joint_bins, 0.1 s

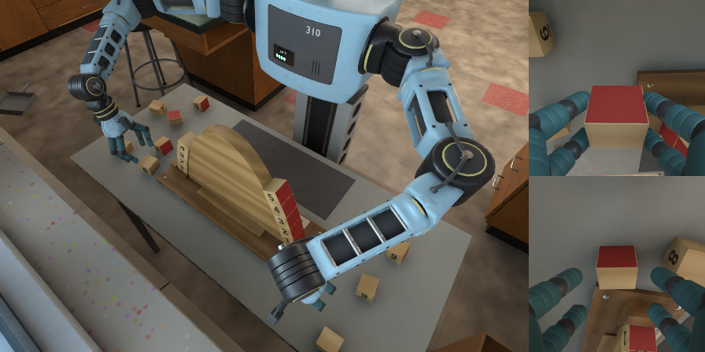R joints 94 67 -115 89 -68 67 0, 459 -330 842, -9 31 -95, -97 -25 1, 56, tips 18 -36 131, 19 36 131, -19 36 131, -19 -36 131. L joints 79 45 -88 72 -87 98 -64, 494 291 871, -31 -1 -95, -3 -100 2, 40, tips 18 28 131, 19 -28 131, -19 -28 131, -19 28 131. Torso joints 676. Base. Camera 715 360 1520, -48 -38 -79, -61 79 -1

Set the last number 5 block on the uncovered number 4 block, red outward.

128 128 128 128 128 128 128 128 128 128 128 128 128 128 128 128 128 128 128 128 136 127 130 138 135 133 127 57 128 128 128 128 128 128 128 128 128 128 128 128 128 128 128 128
